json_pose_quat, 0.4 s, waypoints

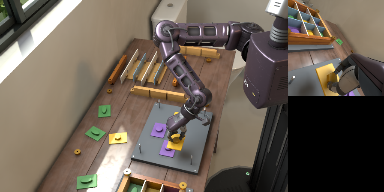R 399 9 102, 0 1 -100, 100 2 0, 11, tips 13 23 104, 12 55 105, 5 38 53, -8 35 47, -18 35 43. Base. Camera 615 807 1076, -10 -74 -67, -98 20 -7
{"arm": {"position": [0.399, 0.009, 0.102], "rotation": [0.000, -0.700, -0.714, -0.003], "gripper": 0.011, "thumb": [0.013, 0.023, 0.104], "index": [0.012, 0.055, 0.105], "middle": [0.005, 0.038, 0.053], "ring": [-0.008, 0.035, 0.047], "little": [-0.018, 0.035, 0.043]}, "base": [0.000, 0.000, 0.000]}

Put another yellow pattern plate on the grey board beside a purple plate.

{"arm": {"position": [0.368, 0.015, 0.052], "rotation": [0.002, -0.708, -0.706, -0.001], "gripper": 0.000, "thumb": [0.014, 0.033, 0.101], "index": [0.014, 0.044, 0.102], "ring": [-0.008, 0.034, 0.048]}}
